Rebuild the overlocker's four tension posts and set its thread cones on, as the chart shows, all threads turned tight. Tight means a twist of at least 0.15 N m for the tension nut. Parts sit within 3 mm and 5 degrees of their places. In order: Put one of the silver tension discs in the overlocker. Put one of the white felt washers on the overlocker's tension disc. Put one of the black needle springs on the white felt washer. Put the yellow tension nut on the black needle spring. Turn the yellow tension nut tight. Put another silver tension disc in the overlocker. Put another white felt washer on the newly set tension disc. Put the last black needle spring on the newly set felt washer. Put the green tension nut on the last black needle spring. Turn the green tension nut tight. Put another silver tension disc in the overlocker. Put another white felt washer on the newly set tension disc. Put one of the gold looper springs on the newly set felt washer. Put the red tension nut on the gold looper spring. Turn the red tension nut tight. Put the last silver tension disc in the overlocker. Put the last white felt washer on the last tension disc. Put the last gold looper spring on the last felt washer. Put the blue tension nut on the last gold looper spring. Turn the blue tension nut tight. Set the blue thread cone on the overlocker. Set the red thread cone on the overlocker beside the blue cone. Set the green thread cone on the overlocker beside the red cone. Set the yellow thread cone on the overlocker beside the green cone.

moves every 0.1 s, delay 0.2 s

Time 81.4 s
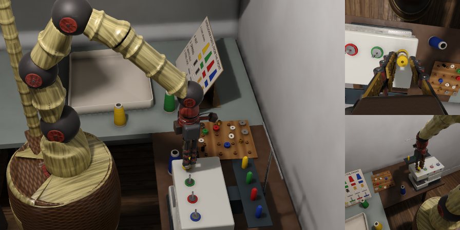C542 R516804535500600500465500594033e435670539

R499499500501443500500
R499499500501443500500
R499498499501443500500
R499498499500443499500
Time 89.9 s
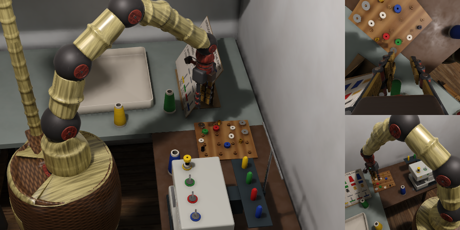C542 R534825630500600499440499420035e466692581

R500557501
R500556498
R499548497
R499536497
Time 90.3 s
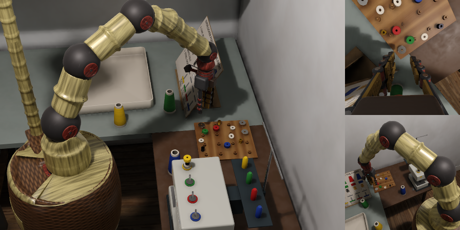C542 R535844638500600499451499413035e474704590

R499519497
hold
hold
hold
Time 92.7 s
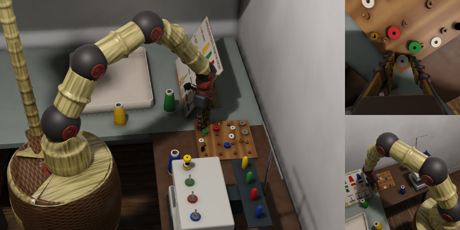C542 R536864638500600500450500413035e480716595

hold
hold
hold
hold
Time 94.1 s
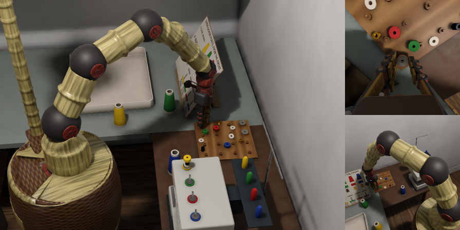C542 R536859638500600500450500413027e478712594

R500441497
R498449484
R496457469
R493468454
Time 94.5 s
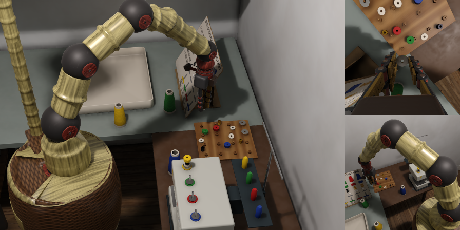C542 R535836638500600500450500413027e471699588

R493474447
R492479444
R492479445
R492480445
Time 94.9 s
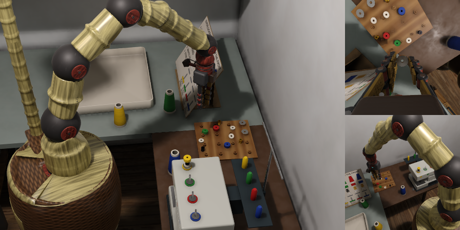C542 R533822622500600500450500413027e464688576

R492479445
R492479444
R492479444
R492480444500500500500
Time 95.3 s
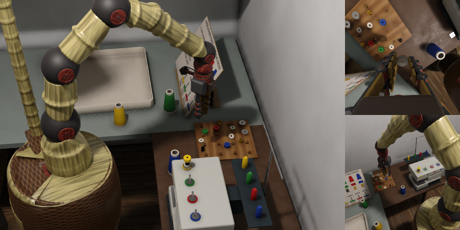C542 R530814600500600500450501413027e456680563

R492479445
R492479445
R492479445
R492480444
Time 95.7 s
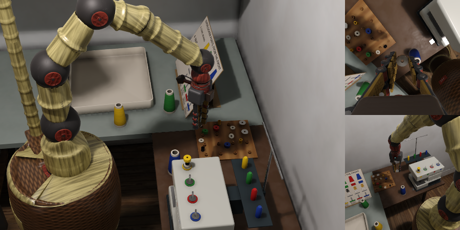C542 R527806578501600501450501413027e447674552

R492481444
R492484443
R492488443
R492492442
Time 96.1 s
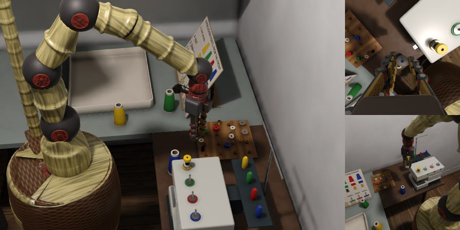C542 R524800558501600501450501413027e438670544

R492496442
R492501443
R492506448
R494514465
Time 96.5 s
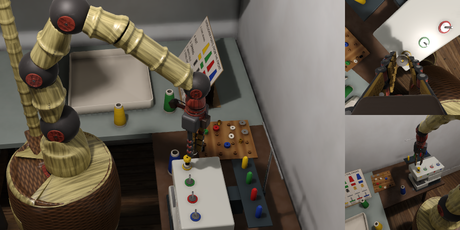C542 R521795533500600501450501413027e433669539

R496518483
R498514495
hold
R499499500
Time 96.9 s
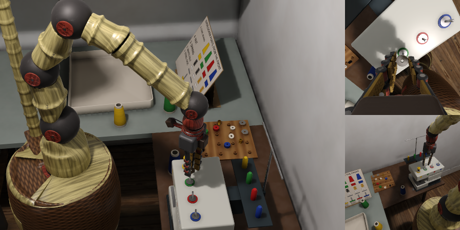C542 R519801517500600501450501413027e436670535

hold
hold
hold
R499499501
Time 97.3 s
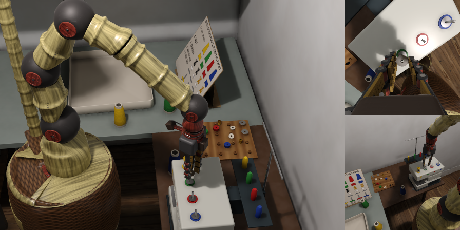C542 R519802517500600500450500413027e437670535

hold
R498498502
R498498501
hold
hold
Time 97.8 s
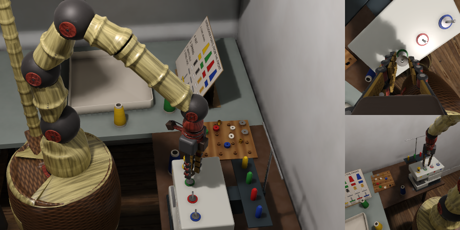C542 R519802517500600500450500413027e437670535

hold
R499500500
R498502500
R498504500
R498505500
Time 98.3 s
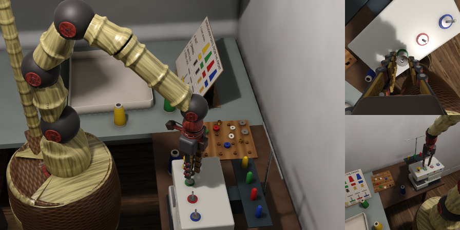C542 R519803517500600500450500413027e437670535

R499507500
R498508500
R499511500
R499511500
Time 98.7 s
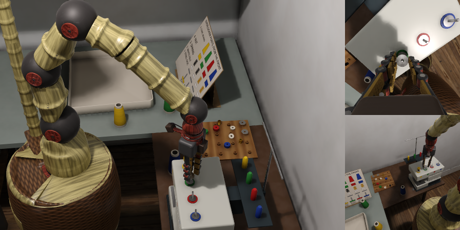C542 R518806517500600500450500413027e438671535

R499511500
R499510500
R499508500
R499504500
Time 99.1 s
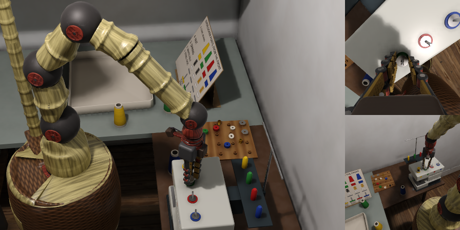C542 R519811517500600500450500413027e441672534

R499501500
hold
hold
R498498500500500500509
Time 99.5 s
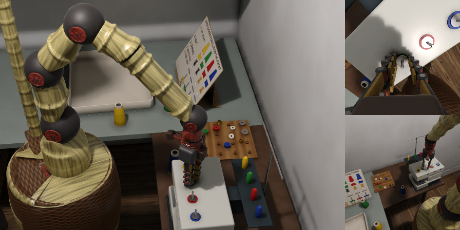C542 R519813517500600500450500413027e443673534

hold
hold
hold
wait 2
R499499501
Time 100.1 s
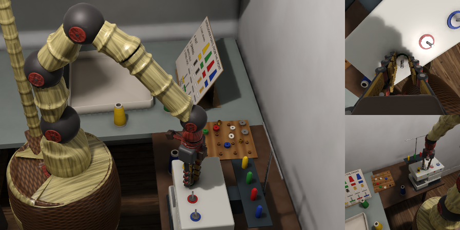C542 R518813517500600500450500413028e443673534

hold
hold
R499498500
hold
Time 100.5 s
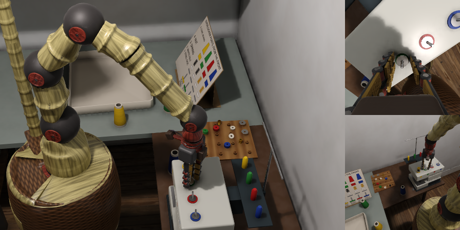C542 R518813517500600500450500413036e443673534

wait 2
R499484501
R499470501500499500500
R503456505500497499500
R507455513500493500491
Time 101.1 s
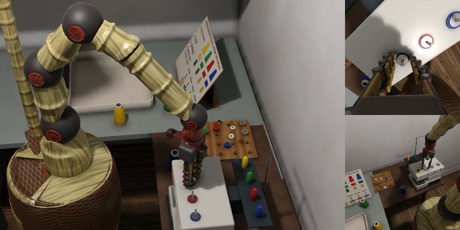C542 R519809517500600500450500413036e442673534

R519468527500485500500
R528488540500478501500
R531503549500474501500
R529507552501472500500
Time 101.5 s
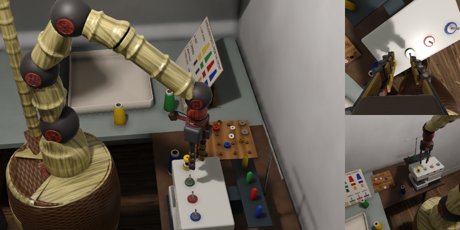C542 R522795522501600500459500409036e435669537

R520511553502472499500
R513514554502472499500
R508520554501473499500
R507524553501473499500
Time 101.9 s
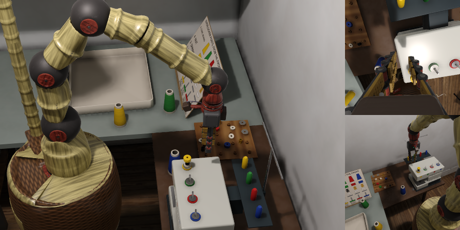C542 R534798543499600499496499400027e446672541

R504530550501473500500
R501534548501473500500
R499537546501473499500
R498538544502473499500
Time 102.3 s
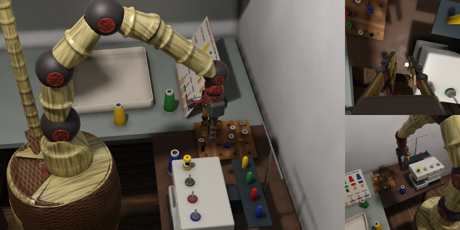C542 R537808564499600499533499406027e455677549

R497539543502473500500
R498539544501473500500
R497539544501473499500
R496539544501473499500
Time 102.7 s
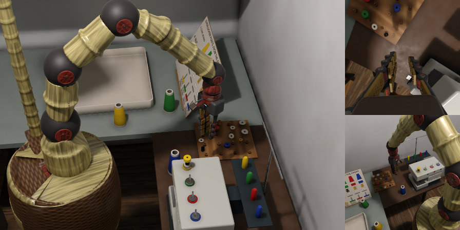C542 R537825585499600499569500427027e464684558

R494539543502473500500
R495538543502473500500
R495539541501474500500
R495540537501477499500
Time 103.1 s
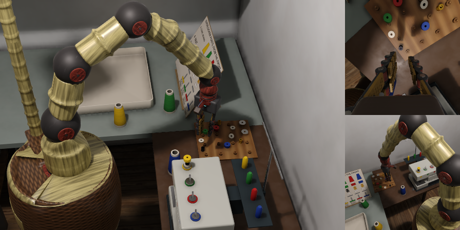C542 R536841603499600499591500458027e472693570

R496536524501485499500
R498528510502493499500
R499515501
R499506498501499500500
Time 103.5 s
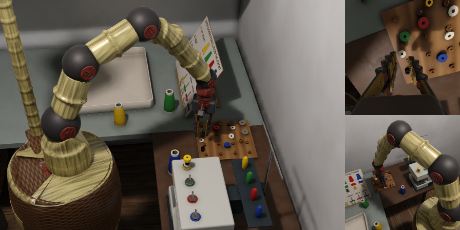C542 R535856617500600499599500483027e477705582

hold
hold
hold
hold
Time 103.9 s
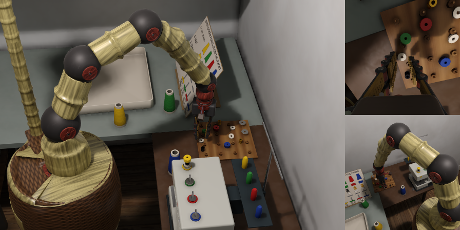C542 R535859617500600500599500485027e479707583

R499498498
R499498497
hold
R500498498
hold
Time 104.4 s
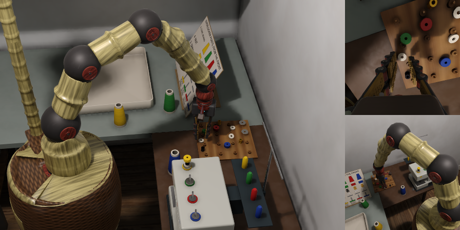C542 R535859617500600500599500485027e479707583

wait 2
R499499500
R499501500
R499505500
R499509499
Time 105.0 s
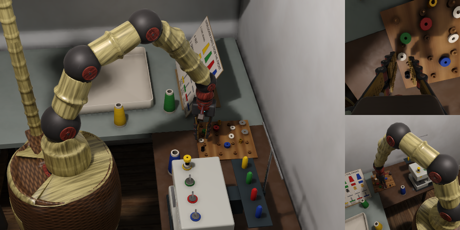C542 R535859617500600500599500485027e479707583

R499512499
R500511499
R500507499
R500503499
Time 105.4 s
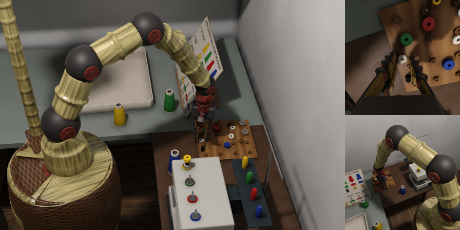C542 R534864617500600500599500485027e481710584

R499501498
hold
hold
R499499499500500500492
